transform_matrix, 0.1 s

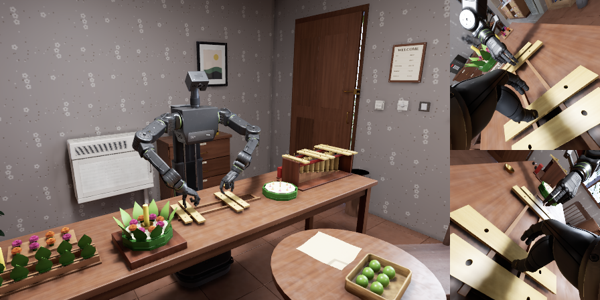R 515 -292 831, 0 0 -100, 6 100 0, 41, tips 13 12 105, 20 66 105, 5 66 106, -8 34 55, -18 33 50. L 530 -69 862, 0 0 -100, 7 100 0, 42, tips 13 -12 105, 20 -67 105, 5 -67 105, -8 -34 55, -18 -33 50. Base. Camera 1773 -904 1488, -81 53 -25, 55 83 -1
right matrix: -0.998 0.065 0.001 0.515 0.065 0.998 -0.001 -0.292 -0.001 -0.001 -1.000 0.831; gripper: 0.041; thumb: 0.013 0.012 0.105; index: 0.020 0.066 0.105; middle: 0.005 0.066 0.106; ring: -0.008 0.034 0.055; little: -0.018 0.033 0.050
left matrix: -0.997 0.072 -0.004 0.530 0.072 0.997 0.001 -0.069 0.004 0.001 -1.000 0.862; gripper: 0.042; thumb: 0.013 -0.012 0.105; index: 0.020 -0.067 0.105; middle: 0.005 -0.067 0.105; ring: -0.008 -0.034 0.055; little: -0.018 -0.033 0.050
base: 0.000 0.000 0.000

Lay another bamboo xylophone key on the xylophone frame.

right matrix: -0.998 0.065 0.000 0.515 0.065 0.998 -0.002 -0.292 0.000 -0.002 -1.000 0.831; gripper: 0.042
left matrix: -0.997 0.071 0.002 0.530 0.071 0.997 0.001 -0.069 -0.002 0.001 -1.000 0.832; index: 0.020 -0.066 0.105; middle: 0.005 -0.066 0.105; ring: -0.008 -0.034 0.054; little: -0.018 -0.033 0.049
